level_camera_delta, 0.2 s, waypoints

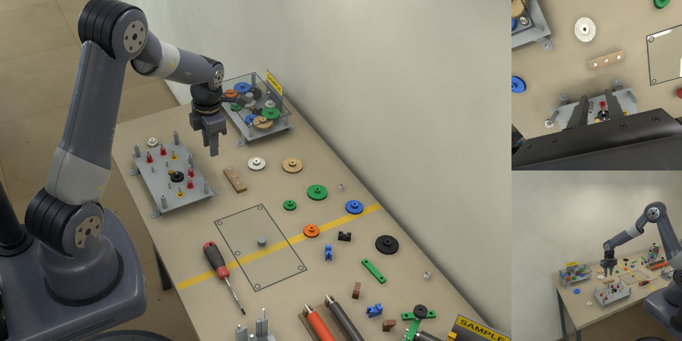R -120 976 1093, -1 100 -1, 45 0 -90, 32. Base. Camera 1907, 0 70 72, 100 1 0

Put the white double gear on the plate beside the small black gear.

R548508519500500500500 B500500500
